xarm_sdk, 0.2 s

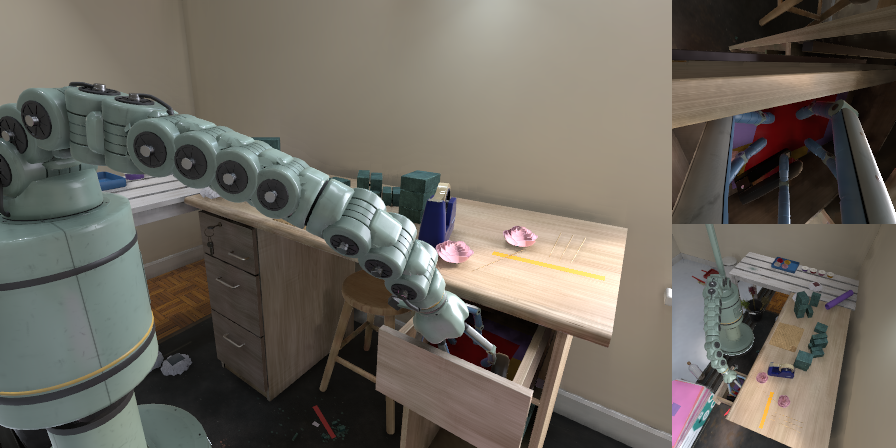R 477 -613 25, 54 -18 -82, 44 -77 46, 62, tips 0 -33 190, 37 -12 192, 23 32 192, -23 32 192, -32 -10 190. Camera -151 -786 523, 74 58 -34, 62 -78 0
arm.set_servo_cartesian([477.5, -612.6, 25.2, 150.6, -19.8, 40.5])
arm.set_gripper_position(289)
arm.move_thumb(0.0, -32.9, 190.1)
arm.move_index(37.2, -12.1, 191.8)
arm.move_middle(23.2, 31.9, 191.9)
arm.move_ring(-23.2, 31.9, 191.9)
arm.move_little(-31.8, -10.3, 190.3)

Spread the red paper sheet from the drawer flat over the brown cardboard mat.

arm.set_servo_cartesian([476.5, -609.8, 14.6, 150.9, -20.0, 40.4])
arm.set_gripper_position(365)
arm.move_thumb(0.0, -57.0, 193.7)
arm.move_index(37.7, -11.7, 191.9)
arm.move_middle(23.3, 32.2, 191.9)
arm.move_ring(-23.4, 32.3, 191.9)
arm.move_little(-53.1, -17.6, 193.4)
